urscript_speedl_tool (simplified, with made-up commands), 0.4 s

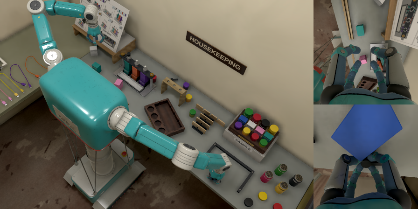R 377 1528 554, 0 100 0, 20 0 -98, 15, tips 0 -14 122, 15 0 122, 0 15 123, -14 0 123. L -324 1275 1323, 1 100 0, -3 0 100, 35, tips 0 24 123, 24 0 123, 0 -24 123, -24 0 123. Base. Camera 1545, 3 83 56, 100 -4 0

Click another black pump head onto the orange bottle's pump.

right: speedl(in_tool([-0.001, 0.000, -0.028, 0.00, 0.00, 0.00]), a=5)
right: rq_move(255)
right: set_thumb([0.000, -0.021, 0.022])
right: set_index([0.024, 0.000, 0.035])
right: set_middle([0.000, 0.022, 0.037])
right: set_ring([-0.022, 0.000, 0.037])
left: speedl(in_tool([0.000, 0.000, 0.000, 0.00, 0.00, 0.00]), a=5)
left: rq_move(183)
left: set_thumb([0.000, 0.000, 0.000])
left: set_index([0.000, 0.000, 0.000])
left: set_middle([0.000, 0.000, 0.000])
left: set_ring([0.000, 0.000, 0.000])
set_base([0.000, 0.000, 0.000])
